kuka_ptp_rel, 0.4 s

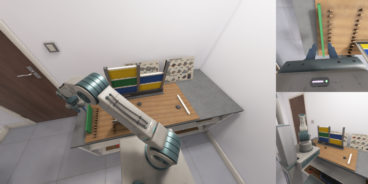R joints -51 52 2 73 -2 55 50, 447 497 205, 0 0 -100, 7 -100 0, 36. Torso joints 607. Base. Head -11 49. Camera 0 135 855, 64 -13 -76, -20 -98 0

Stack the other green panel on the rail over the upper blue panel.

PTP_REL {A1 -0.03, A2 4.13, A3 -0.16, A4 -0.05, A5 -0.09, A6 -4.07, A7 -0.01}
